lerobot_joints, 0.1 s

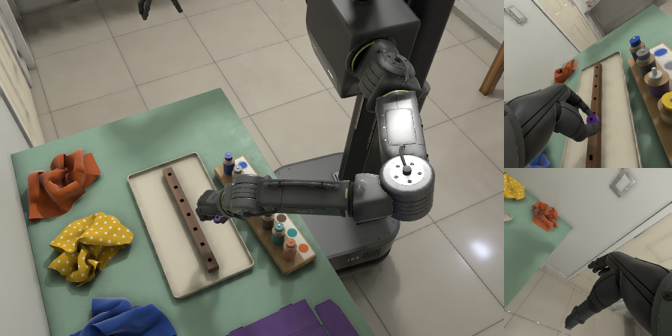R joints -19 127 22 120 90 -46 54, 494 -281 248, 0 0 -100, 100 0 0, 81, tips 13 -10 103, 18 89 104, 3 90 105, -11 90 102, -24 88 86. L joints 107 75 -119 104 109 -43 -30, 497 310 97, 1 1 -100, -65 76 0, 7, tips 13 -24 104, 13 -51 105, 5 -37 55, -8 -34 50, -18 -33 45. Torso joints 613. Base. Camera 594 910 1065, -18 -58 -79, -96 29 0
{"right_j1.pos": -18.6, "right_j2.pos": 127.0, "right_j3.pos": 21.6, "right_j4.pos": 119.8, "right_j5.pos": 89.9, "right_j6.pos": -46.4, "right_j7.pos": 54.4, "right_grip.pos": 100, "right_thumb_x.pos": 12.5, "right_thumb_y.pos": -10.4, "right_thumb_z.pos": 103.3, "right_index_x.pos": 17.8, "right_index_y.pos": 89.0, "right_index_z.pos": 104.3, "right_middle_x.pos": 3.3, "right_middle_y.pos": 89.6, "right_middle_z.pos": 105.3, "right_ring_x.pos": -10.6, "right_ring_y.pos": 89.9, "right_ring_z.pos": 102.2, "right_little_x.pos": -23.7, "right_little_y.pos": 87.8, "right_little_z.pos": 85.8, "left_j1.pos": 106.7, "left_j2.pos": 74.5, "left_j3.pos": -118.5, "left_j4.pos": 104.1, "left_j5.pos": 109.0, "left_j6.pos": -43.0, "left_j7.pos": -30.4, "left_grip.pos": 9, "left_thumb_x.pos": 13.0, "left_thumb_y.pos": -24.4, "left_thumb_z.pos": 104.0, "left_index_x.pos": 13.0, "left_index_y.pos": -51.2, "left_index_z.pos": 105.0, "left_middle_x.pos": 5.2, "left_middle_y.pos": -36.8, "left_middle_z.pos": 54.8, "left_ring_x.pos": -8.3, "left_ring_y.pos": -33.8, "left_ring_z.pos": 49.6, "left_little_x.pos": -17.9, "left_little_y.pos": -33.3, "left_little_z.pos": 44.6, "t1.pos": 613.2, "forward.pos": 0.0, "left.pos": 0.0, "turn_left.pos": 0.0}

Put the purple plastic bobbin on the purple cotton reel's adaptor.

{"right_j1.pos": -18.6, "right_j2.pos": 127.1, "right_j3.pos": 21.6, "right_j4.pos": 119.8, "right_j5.pos": 89.8, "right_j6.pos": -46.3, "right_j7.pos": 54.5, "right_grip.pos": 100, "right_thumb_x.pos": 12.5, "right_thumb_y.pos": -10.3, "right_thumb_z.pos": 103.3, "right_index_x.pos": 17.8, "right_index_y.pos": 89.0, "right_index_z.pos": 104.3, "right_middle_x.pos": 3.3, "right_middle_y.pos": 89.6, "right_middle_z.pos": 105.3, "right_ring_x.pos": -10.6, "right_ring_y.pos": 89.9, "right_ring_z.pos": 102.2, "right_little_x.pos": -23.7, "right_little_y.pos": 87.8, "right_little_z.pos": 85.8, "left_j1.pos": 110.7, "left_j2.pos": 79.8, "left_j3.pos": -118.2, "left_j4.pos": 119.1, "left_j5.pos": 98.7, "left_j6.pos": -45.4, "left_j7.pos": -15.4, "left_grip.pos": 0, "left_thumb_x.pos": 13.9, "left_thumb_y.pos": -38.5, "left_thumb_z.pos": 99.6, "left_index_x.pos": 15.3, "left_index_y.pos": -36.9, "left_index_z.pos": 99.9, "left_middle_x.pos": 5.2, "left_middle_y.pos": -36.8, "left_middle_z.pos": 53.8, "left_ring_x.pos": -8.4, "left_ring_y.pos": -34.4, "left_ring_z.pos": 48.6, "left_little_x.pos": -17.5, "left_little_y.pos": -33.2, "left_little_z.pos": 44.4, "t1.pos": 613.2, "forward.pos": -0.1, "left.pos": 0.1, "turn_left.pos": 0.0}
